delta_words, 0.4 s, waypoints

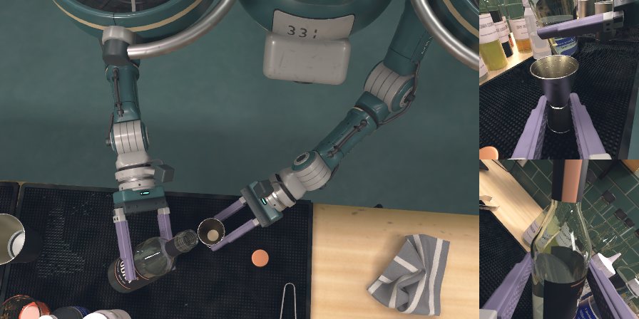R -160 877 58, 17 17 -97, -75 -61 -24, 66. L -61 971 124, -81 34 -48, -51 0 86, 29. Camera 1015, -1 96 28, 100 1 0

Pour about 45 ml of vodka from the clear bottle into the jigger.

R left 25 down 10 away 15 tipnear 4 cw 6 tipleft 17 close 10 L right 0 tipaway 0 close 27
